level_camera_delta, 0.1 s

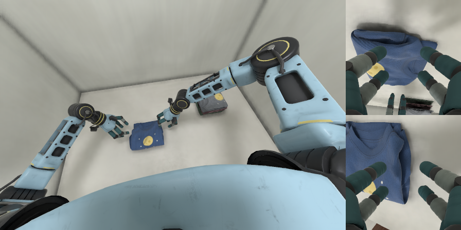R -47 601 290, -42 90 -9, 88 43 18, 40, tips 18 -28 131, 19 28 131, -19 28 131, -19 -29 131. L -267 587 245, 41 91 4, -28 8 96, 40, tips 18 28 131, 19 -28 131, -19 -28 131, -19 28 131. Base. Camera 1480, 0 87 50, 100 0 0

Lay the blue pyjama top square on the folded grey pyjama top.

R498500499501500495501t500500501i500500500m500500500r500499500 L502500501508521506499t500500500i500500500m500500500r500500500
